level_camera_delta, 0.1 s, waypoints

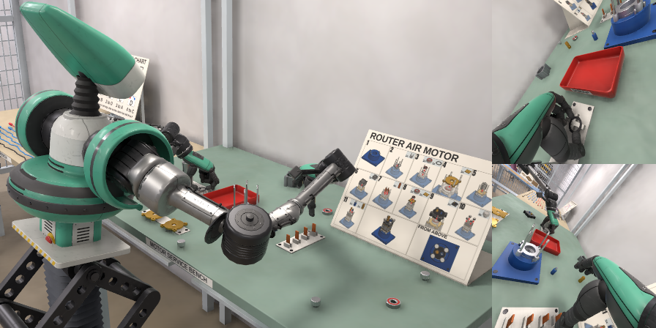R 161 603 1389, -10 94 32, -28 -33 90, 96, tips 15 -12 123, 21 106 124, 4 106 125, -13 107 122, -28 104 102. L -139 716 1701, 0 100 1, -100 0 1, 16, tips 16 -23 106, 18 -64 107, 6 -44 68, -10 -40 61, -21 -40 55. Base. Camera 722, 0 34 94, 100 -1 0

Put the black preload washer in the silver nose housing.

R500500500499500500500t500500500i500500500m500500500r500500500l500500500 L499495501500499500497t500498500i500504499m500500498r499499499l500499498 B499500500
